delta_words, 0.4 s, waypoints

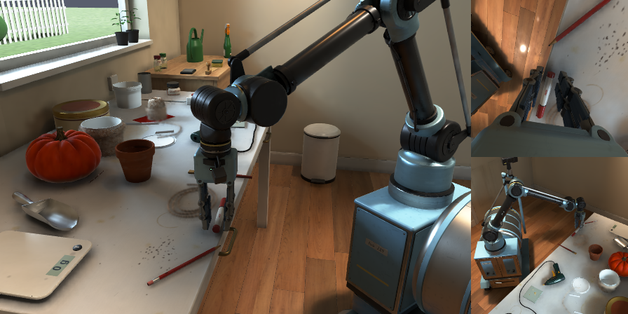R -40 464 753, 0 100 0, -99 0 11, 34. Camera 497, 0 39 92, 100 0 0

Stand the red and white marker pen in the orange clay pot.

R down 16
